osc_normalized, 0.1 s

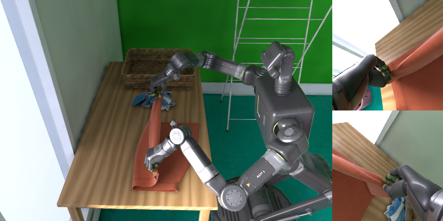R 588 -185 224, 0 0 -100, 100 2 0, 2, tips 18 43 122, 23 61 125, 3 59 125, -12 54 122, -28 56 109. L 595 190 113, 0 0 -100, -100 -7 0, 0, tips 16 -44 122, 20 -59 126, 4 -58 125, -12 -53 122, -28 -55 109. Base. Camera 542 1017 1080, 0 -78 -62, -100 -1 0

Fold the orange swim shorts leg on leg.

[-0.002, 0.000, 0.001, 0.000, 0.000, 0.000, 1.00, 0.000, 0.000, 0.000, 0.000, 0.000, 0.000, 0.000, 0.000, 0.000, 0.000, 0.000, 0.000, 0.000, 0.000, 0.000, 0.000, 0.000, 0.000, 0.000, 0.000, 0.000, 1.00, 0.000, 0.000, 0.000, 0.000, 0.000, 0.000, 0.000, 0.000, 0.000, 0.000, 0.000, 0.000, 0.000, 0.000, 0.000, -0.060, 0.000, -0.001]
